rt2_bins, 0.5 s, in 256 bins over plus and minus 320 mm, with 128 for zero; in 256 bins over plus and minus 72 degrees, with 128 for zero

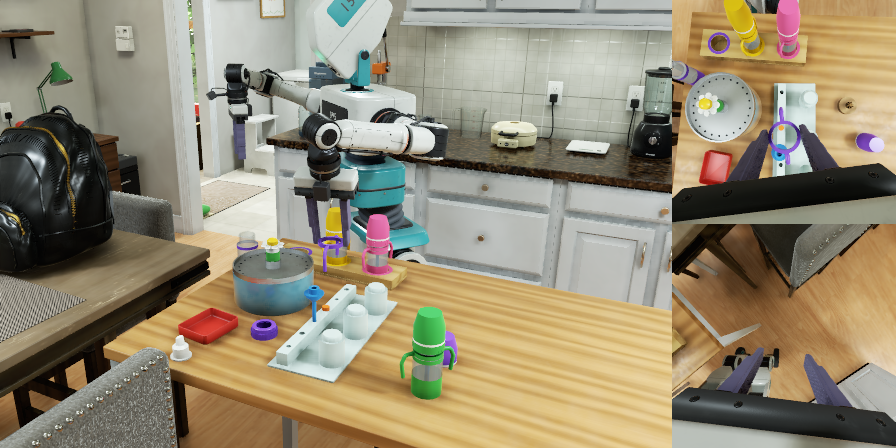R 374 -265 227, 0 0 -100, -11 -99 0, 74. L 380 556 213, -16 -19 -97, -79 62 1, 57. Base. Camera 877 1780 715, -36 -87 -33, -92 38 0

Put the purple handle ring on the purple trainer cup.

0 128 128 128 128 128 128 107 147 79 143 128 128 147 162 128 128 128
